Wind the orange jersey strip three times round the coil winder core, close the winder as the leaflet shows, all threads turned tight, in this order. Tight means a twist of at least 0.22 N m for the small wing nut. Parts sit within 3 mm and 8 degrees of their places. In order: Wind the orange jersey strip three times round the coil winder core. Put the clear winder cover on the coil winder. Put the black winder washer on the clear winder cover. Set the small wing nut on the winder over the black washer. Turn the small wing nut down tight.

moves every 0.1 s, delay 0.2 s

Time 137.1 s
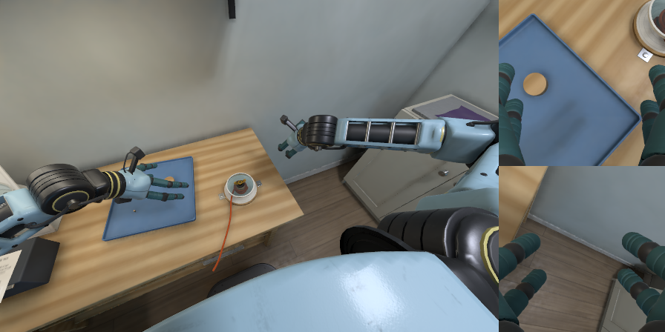C553 R540611362492577564564455562066t519459626i519541625m481541625r481459626e612550295 L439606315533577555585501448112t518565631i519435631m481434632r481566631e377563222

done
